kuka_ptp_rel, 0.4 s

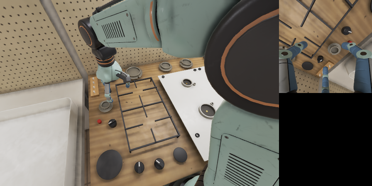R joints -28 7 94 -6 69 -66, 407 200 952, -1 0 -100, -11 99 0, 101, tips 0 -62 147, 49 28 147, -49 28 147. Torso joints 109. Base. Head -17 53. Camera 65 188 1350, 58 -18 -79, -30 -96 0

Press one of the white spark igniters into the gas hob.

PTP_REL {A1 -2.48, A2 13.07, A3 -14.01, A4 -0.29, A5 1.09, A6 -2.36}
GRIP(69.9)
SET_thumb({thumb_x 0.0, thumb_y 9.9, thumb_z 0.1})
SET_index({index_x -11.4, index_y -6.7, index_z 0.1})
SET_middle({middle_x 11.4, middle_y -6.7, middle_z 0.1})
